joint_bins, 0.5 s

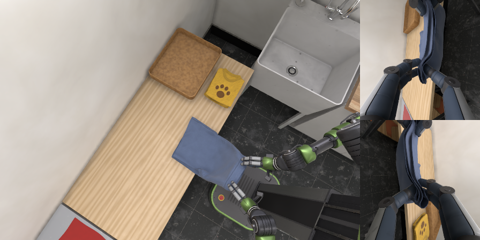R joints -57 -48 141 -5 -69 40, 273 -62 215, 80 38 -47, 50 1 86, 0, tips 0 -12 146, 12 4 147, -12 5 148. L joints -56 -49 141 -5 -69 40, 273 66 214, 80 -37 -47, -50 0 -86, 0, tips 0 11 146, 12 -6 147, -12 -6 147. Torso joints 738. Base. Camera 509 154 1373, 12 -20 -97, -86 -51 0

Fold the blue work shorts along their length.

200 168 131 164 69 62 0 128 128 128 128 128 128 128 128 128 202 169 131 165 67 59 0 128 128 128 128 128 128 128 128 128 128 128 128 128
